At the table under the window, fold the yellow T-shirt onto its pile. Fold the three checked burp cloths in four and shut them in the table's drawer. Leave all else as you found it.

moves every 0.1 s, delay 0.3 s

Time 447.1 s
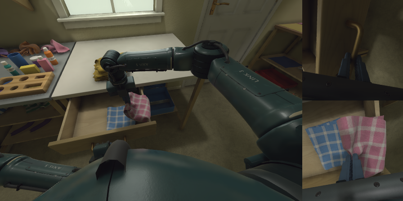C549 R469607338510599502597490521003e539543322 L453629295484570569516571431011e389575264 E486548

R483516496501500499500
R482515496
R482515495500500499500
R482515495
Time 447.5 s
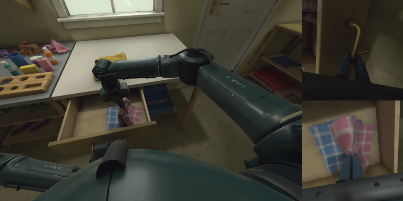C549 R462614337512599503597488521003e530547320 L453629295484571569516571431011e389575264 E486548

R482515496
R482515496
R481514496501500500500
R482512496
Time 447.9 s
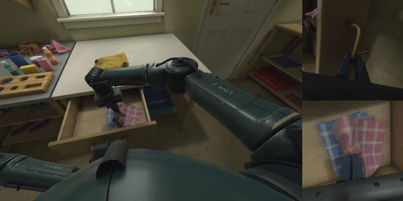C549 R454621335513599503597487521003e520551315 L453629295484571569516571431011e389576264 E486548

R485510496
R489508497
R492505498
R496502499
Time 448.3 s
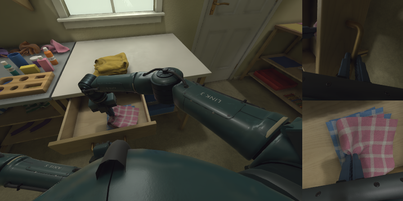C549 R447627334513599503597487521003e510555309 L453629295484571569516571431011e389576264 E486548

hold
hold
hold
hold
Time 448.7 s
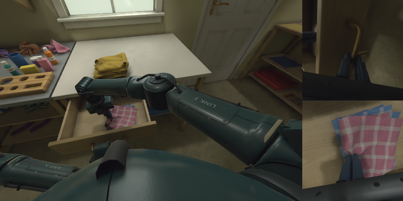C549 R444629333513599503597487521003e505556305 L453629295484571569516571431011e389576264 E486548

R499500499500497499500
R498500499500494499500
R497500499500492499500
R497500499500492500500
R498500498500492500500
R498500499500492499500
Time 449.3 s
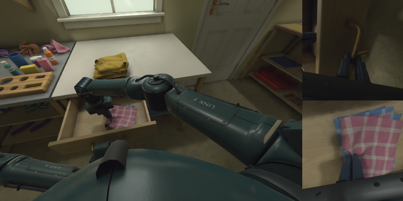C549 R443629333513599504595486528003e504556304 L453629295484571569516571431011e389576264 E486548

hold
R499500499500498500500
hold
hold
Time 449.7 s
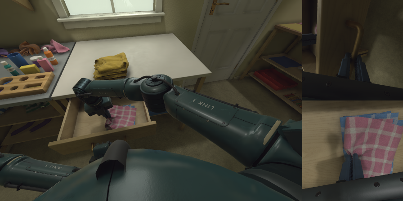C549 R442629333514599505592485537003e503556303 L453629295484571569516571431011e389575264 E486548

R500499500500500500527
hold
hold
hold
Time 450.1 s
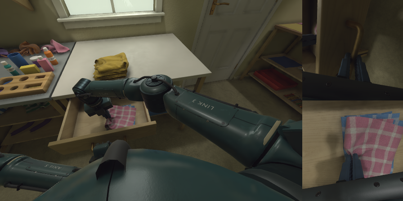C549 R442629332513599505591486538004e503556303 L453629295484571569516571431011e389576264 E486548

hold
hold
hold
hold
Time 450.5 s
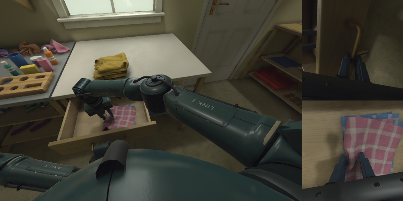C549 R442629332513599505591486538030e503556303 L453629295484571569516571431011e389576264 E486548

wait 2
R495502497499502503500
R489503495498504507500
R480503492496505511500
R475500490496506512500e499513495
R477496492497507511500
R484491495498507508500
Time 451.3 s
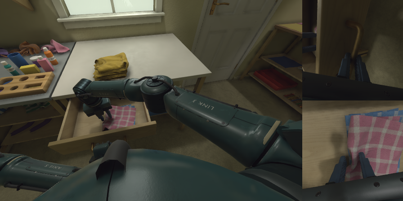C549 R439630331507600503593492535030e503557303 L453629295484571569516571431011e389576264 E486548

R489480498499506504500
R494471499500505501500
R498469500500503499500
R501471502500502498500
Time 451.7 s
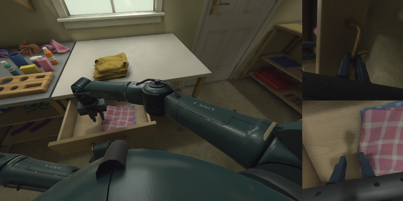C549 R430627328493600498596507526030e504560302 L453629295484571569516571431011e389576264 E486548

R504473503
R507474504501500498500
R510475507
R511475508500500498500
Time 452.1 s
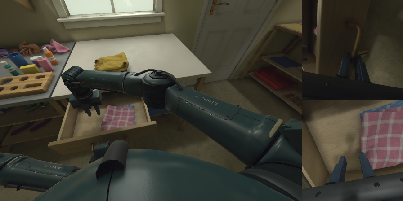C549 R430615329494600499598506521030e504554304 L453629295484571569516571431011e389576264 E486548

R515476509500500498500
R517477510500500498500
R518480511500500498500
R517483510
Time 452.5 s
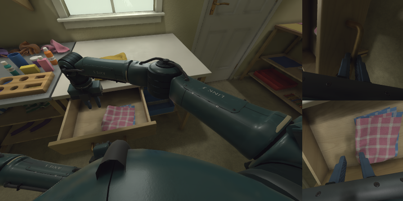C549 R434604332497600499598503522030e507549308 L453629295484571569516571431011e389576264 E486548

R514487508501500499500
R510491505
R505495502500500499500
hold
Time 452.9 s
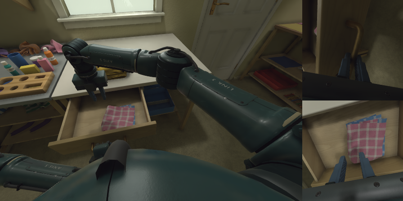C549 R441596336499600500598501522030e513544313 L453629295484571569516571431011e389575264 E486548

hold
R500500500
R500500500500501500506
R503500498500504501500
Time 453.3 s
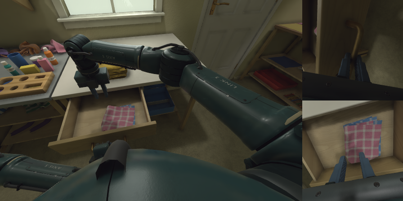C549 R443595337500600500598500522030e515543314 L453629295484571569516571431011e389575264 E486548

R506500495499508501500
R510500493499512501500
R511501492499515502500
R512502492499517502500
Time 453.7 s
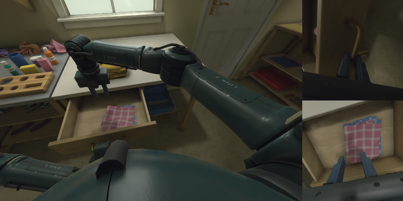C549 R444595337499600500598501518036e516543314 L453629295484571569516571431011e389576264 E486548

R512502492498518502500
R512502491498517502500
R512502492499517502500
R512503492499517502500
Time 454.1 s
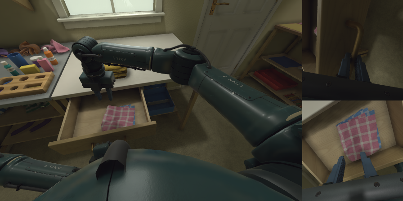C549 R448595334497600499600503495036e523545318 L453629295484571569516571431011e389575264 E486548

R511504493498517502500
R511504494498517501500
R510504494498517501500
R510504494498517502500
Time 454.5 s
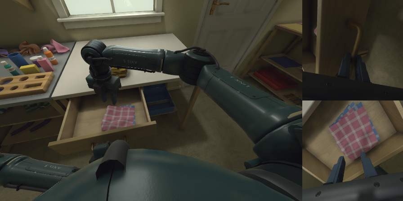C549 R453596330493600498595506470036e531548320 L453629295484571569516571431011e389575264 E486548

R510505494498517502500
R509505494498517502500
R509507494497517502500
R509509494496517502500
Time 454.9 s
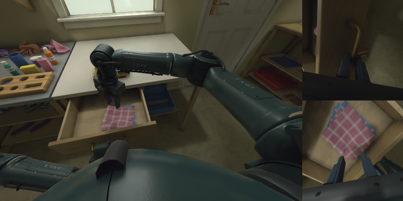C549 R458598328490599497585507447036e538550321 L453629295484571569516571431011e389575264 E486548

R509510495496517502500
R509512495496517502500
R509513495497517502500
R508514495497517502500
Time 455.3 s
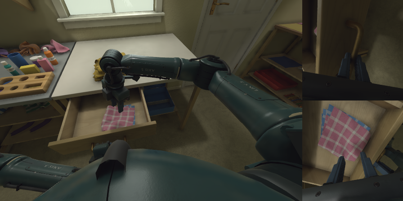C549 R461602326486599496568507427036e544554322 L453629295484571569516571431011e389575264 E486548

R508515495496516502500
R507516495496516502500
R508516497497517502500
R506516496497515502500
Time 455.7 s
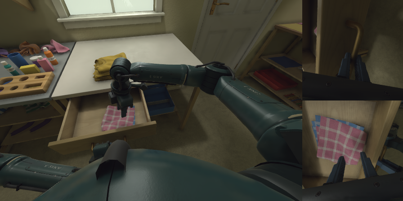C549 R465607324482598495548505412036e550559321 L453629295484571569516571431011e389575264 E486548

R506514497497513501500
R504510498498510501500
R503508499499507501500
hold
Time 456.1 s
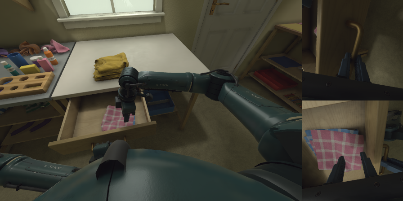C549 R468614322477597495527501404036e555564319 L453629295484571569516571431011e389575264 E486548

hold
R500499499500500500500
hold
R499500500500500500540
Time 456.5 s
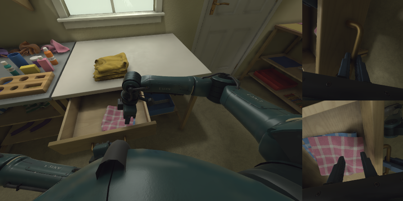C549 R469617322476597495518500402036e558567318 L453629295484571569516571431011e389575264 E486548

R495500504500499498500
R490501507501499497500
R485502510501498496500
R482504512502498495500
R482505512502498494500
R484506511502498494500
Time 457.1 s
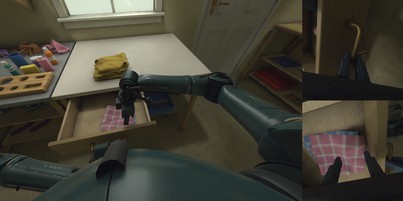C549 R467617323478598495519499402057e554566318 L453629295484571569516571431011e389575264 E486548

R487507510502498494500
R489509509502498494500
R491513508502498495500
R493517507502499495500
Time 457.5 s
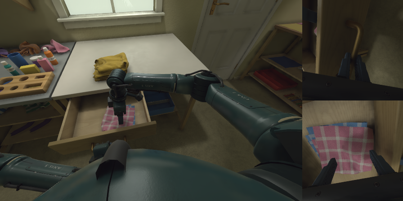C549 R459620328487599496522499402076e542564318 L453629295484571569516571431011e389575264 E486548

R495519506501499495500
R496518504501499496500
R497515503501500497500
R499511502501500498500
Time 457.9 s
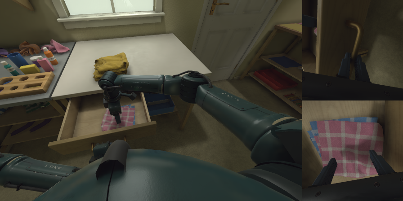C549 R455625332495600498524500403076e532564316 L453629295484571569516571431011e389575264 E486548

R500505501
hold
hold
hold
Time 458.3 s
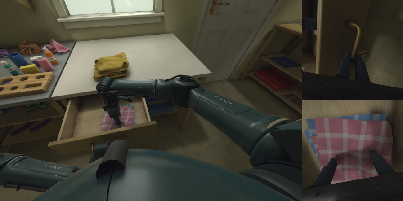C549 R454632334500600499525499403076e526566314 L453629295484571569516571431011e389575264 E486548

R500500500
R500501500
R500502499
R500502499
R500502499
R500503500
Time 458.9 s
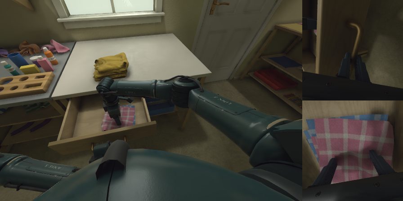C549 R454632334500600499525499403076e526566314 L453629295484571569516571431011e389575264 E486548

R500503500
R500502500
R500501500
hold
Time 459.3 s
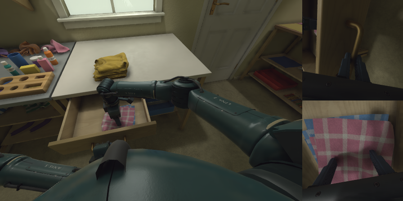C549 R454633334500600499525499403076e526567313 L453629295484571569516571431011e389575264 E486548

hold
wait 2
R502501501
R505502502501499500500
R507502503501498500500
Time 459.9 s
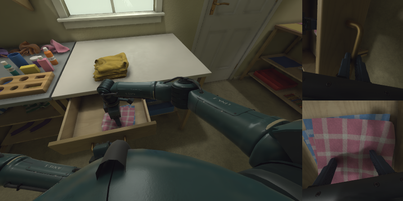C549 R454634334500600499525499403076e526567313 L453629295484571569516571431011e389575264 E486548

R509501504500497500500
R510501505500497500500
R510502505500498500500
R509502504500498500500
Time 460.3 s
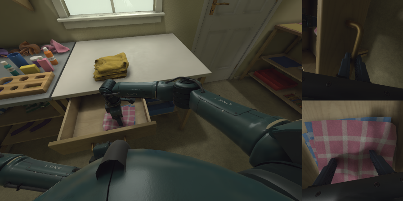C549 R456635335500600500527500404076e527567314 L453629295484571569516571431011e389575264 E486548

R509502504500497500500
R508501504
R508501504501498500500
R506502503
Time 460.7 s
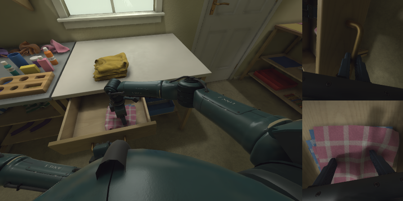C549 R460636337500600500530500405076e531567315 L453629295484571569516571431011e389575264 E486548

R504502501500499500500
hold
hold
hold
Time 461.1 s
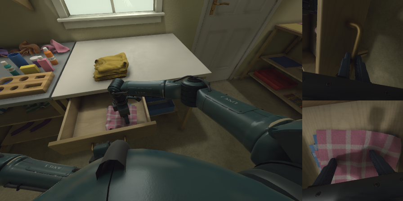C549 R463636338500600500533500406076e534567316 L453629295484571569516571431011e389575264 E486548

hold
R500491500500499500500
R500481500500497500500
R500471501500496500500
R500466500500496500500
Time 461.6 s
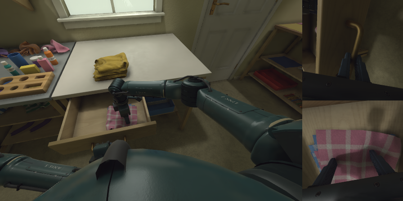C549 R463636338500600500533500406076e534568316 L453629295484571569516571431011e389575264 E486548

R500464500500496500500
R500467499500495500500
R501470499500490500500
R502472499500485500500
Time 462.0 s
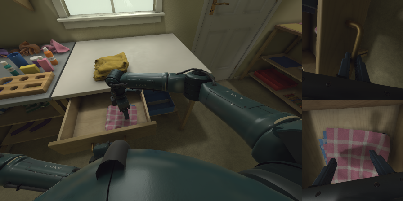C549 R463624338500600500539500408076e536563318 L453629295484571569516571431011e389575264 E486548

R504473499500484500500
R506474499500484500500
R509475499500483500500
R511476497500483500500
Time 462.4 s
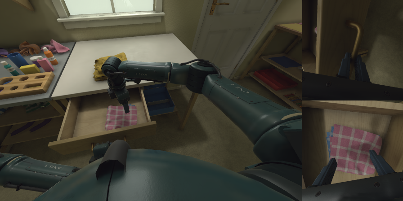C549 R464611338500600500553501415076e538556320 L453629295484571569516571431011e389575264 E486548

R513477497500484499500
R514479497500484499500
R516481497500483500500
R517482496499484500500
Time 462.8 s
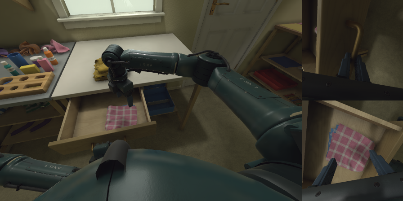C549 R468601337500600501572501431076e542551322 L453629295484571569516571431011e389575264 E486548

R517485497499485500500
R515488497500487500500
R512492497500490500500
R508494498500493500500
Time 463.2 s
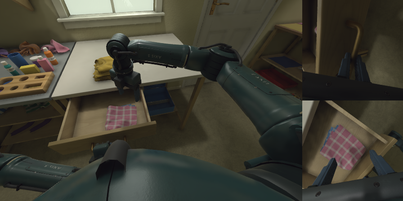C549 R475593336500600500587500450076e548547323 L453629295484571569516571431011e389575264 E486548

hold
R501499499
hold
hold
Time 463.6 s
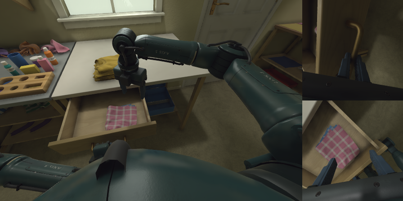C549 R479590335500600500593501462076e554545323 L453629295484571569516571431011e389575264 E486548

R501500500500499500493
R503498500500496500500 L500498500
R505495499501492499493 L499498503
R508492498501488499493 L498498508
R510491499501485500500 L497498513
R511491499501483500493 L496498517
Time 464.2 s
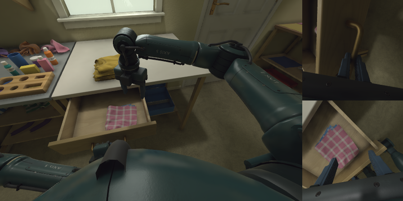C549 R480589335500600500593500464069e554545323 L453629295484571569516571431011e389575264 E486548

R511491499501483500500 L496498517
R511491498501483499493 L496498517
R511491498501483499500 L496498517
R511492498501483500493 L496498517
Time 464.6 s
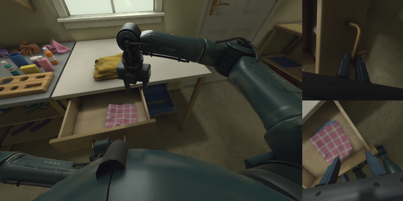C549 R484586334500600502599500485055e558543323 L452629299484571568516570430011e388574264 E486548

R511492498501483500500 L496498517
R511492499501483499493 L496498517
R510491499501483499500 L496498518
R511492498501483500500 L496498518502500501500
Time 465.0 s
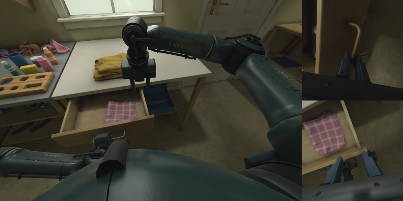C549 R488582334500600504600500510041e563541323 L451629305484572568516570430011e387572265 E486548

R511492497502483500500 L496498518
R511493498502483499500 L495498518
R511493498501483498500 L495498518501501500500
R511493498501484498497 L495498519
